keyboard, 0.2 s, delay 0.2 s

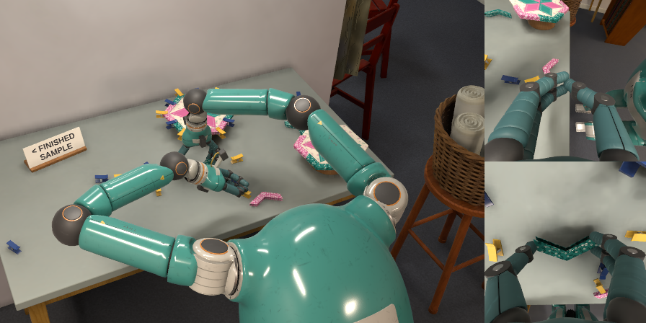R -70 1341 1473, 1 100 1, 87 -1 49, 81, tips 0 -52 145, 12 45 147, -12 48 146. L 62 1263 1298, 76 58 30, 45 -12 -89, 0, tips 0 6 145, 12 -2 146, -12 -3 146. Base. Camera 2182, 3 67 74, 100 -5 0

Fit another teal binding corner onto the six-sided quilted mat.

R> d53 r11 w9 q6 x15 thumb 0 -1 0 index 0 1 0 L> d2 r1 w2
